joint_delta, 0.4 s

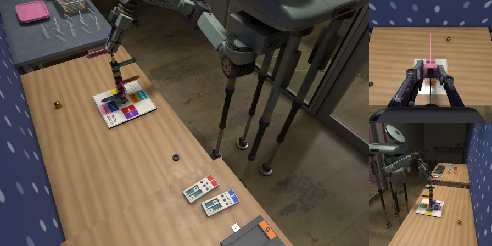R joints 99 99 -60 102 102 -82 8, 659 -335 348, 58 0 -82, 0 -100 0, 31. Torso joints 603. Base. Camera 881 638 944, -34 -56 -76, -86 52 0

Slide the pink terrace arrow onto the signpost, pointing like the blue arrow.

R510479482527482517505492 B500500500
